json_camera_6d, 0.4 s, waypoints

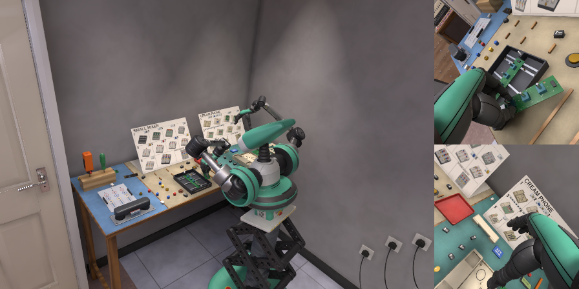R 178 -134 2006, -8 89 46, -84 -30 45, 96, tips 15 -12 123, 21 106 124, 4 106 125, -13 107 122, -28 104 102. L -71 172 1853, -7 89 45, 95 -8 30, 2, tips 15 -35 124, 17 -58 125, 7 -45 62, -10 -41 56, -22 -41 51. Base. Camera 1065, 8 -89 -45
{"right": {"position": [0.178, -0.134, 2.006], "rotation": [-0.540, 0.347, -0.767, -0.838, -0.305, 0.452], "gripper": 0.096, "thumb": [0.015, -0.012, 0.123], "index": [0.021, 0.106, 0.124], "middle": [0.004, 0.106, 0.125], "ring": [-0.013, 0.107, 0.122], "little": [-0.028, 0.104, 0.102]}, "left": {"position": [-0.071, 0.172, 1.853], "rotation": [-0.307, -0.445, 0.841, 0.949, -0.082, 0.303], "gripper": 0.002, "thumb": [0.015, -0.035, 0.124], "index": [0.017, -0.058, 0.125], "middle": [0.007, -0.045, 0.062], "ring": [-0.010, -0.041, 0.056], "little": [-0.022, -0.041, 0.051]}, "base": [0.000, 0.000, 0.000]}

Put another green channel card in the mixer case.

{"right": {"position": [0.178, -0.134, 2.006], "rotation": [-0.540, 0.347, -0.767, -0.838, -0.304, 0.453], "gripper": 0.096, "thumb": [0.015, -0.012, 0.123], "index": [0.021, 0.106, 0.124], "middle": [0.004, 0.106, 0.125], "ring": [-0.013, 0.107, 0.122], "little": [-0.028, 0.104, 0.102]}, "left": {"position": [-0.106, 0.195, 1.837], "rotation": [-0.635, -0.398, 0.662, 0.769, -0.239, 0.594], "gripper": 0.000, "thumb": [0.017, -0.050, 0.118], "index": [0.019, -0.043, 0.119], "middle": [0.007, -0.045, 0.062], "ring": [-0.010, -0.043, 0.056], "little": [-0.021, -0.041, 0.052]}, "base": [0.000, 0.000, 0.000]}
